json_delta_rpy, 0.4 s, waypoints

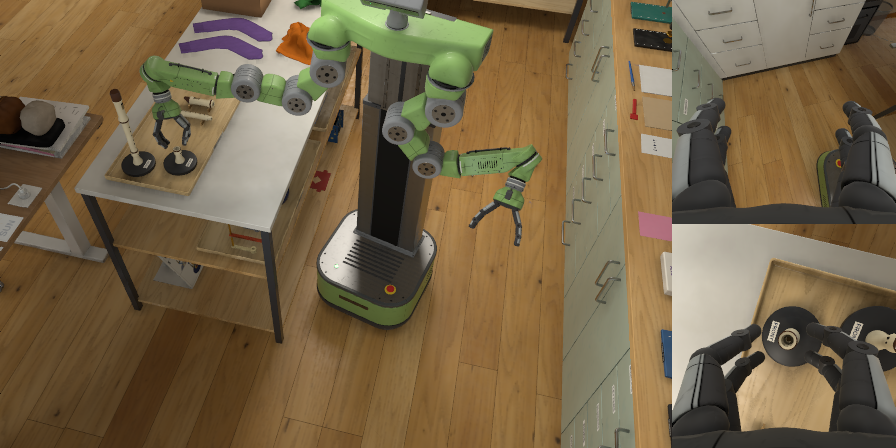R 368 -650 114, 26 31 -91, 55 -83 -13, 50, tips 18 -33 147, 18 33 147, -18 33 146, -18 -32 147. L 205 462 81, 77 -1 -64, -4 -100 -3, 126, tips 18 74 147, 18 -74 147, -18 -74 147, -18 74 147. Base. Camera 1514 566 1607, -56 -29 -78, -46 89 1

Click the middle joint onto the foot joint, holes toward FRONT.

{"right": {"position": {"x": -38.3, "y": -19.1, "z": 5.1}, "rotation": {"roll": 5.0, "pitch": 6.2, "yaw": -27.3}, "thumb": {"thumb_x": 0.0, "thumb_y": -0.6, "thumb_z": 0.0}, "index": {"index_x": 0.0, "index_y": 0.0, "index_z": -0.1}, "middle": {"middle_x": 0.0, "middle_y": 0.4, "middle_z": 0.7}, "ring": {"ring_x": 0.0, "ring_y": 0.3, "ring_z": 0.0}}, "left": {"position": {"x": -0.4, "y": 0.2, "z": -0.4}, "rotation": {"roll": -0.1, "pitch": 0.0, "yaw": 0.0}}, "base": {"forward": 0.1, "left": -0.1, "turn_left": 0.0}}
